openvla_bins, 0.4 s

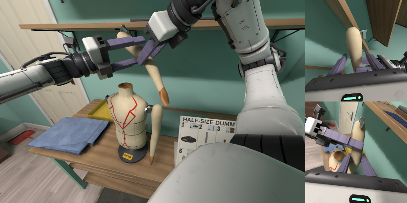R -25 -155 368, -49 19 85, 66 -55 51, 41. L -48 -187 376, 83 -41 39, 21 -41 -89, 75. Base. Head -47 33. Camera 595, 0 -84 -55

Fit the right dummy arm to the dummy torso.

128 128 128 128 128 128 62 129 128 128 128 128 128 70 128 128 128 128 128
